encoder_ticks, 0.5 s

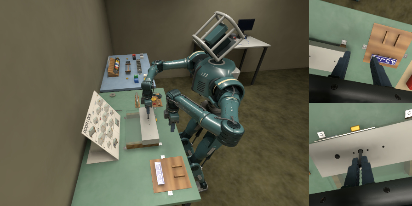R joints 84 13 -87 86 -96 90 -108, 464 3 150, 0 1 -100, 0 100 1, 7. L joints 100 66 -92 127 97 -93 61, 354 251 226, 0 0 -100, 0 100 0, 42. Torso joints 435. Base. Camera 531 906 887, -10 -80 -59, -99 14 -1
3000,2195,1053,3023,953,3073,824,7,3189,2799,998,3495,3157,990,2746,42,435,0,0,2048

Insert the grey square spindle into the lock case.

2988,2195,1045,3020,942,3060,823,0,3189,2799,998,3495,3157,990,2746,42,435,0,0,2048
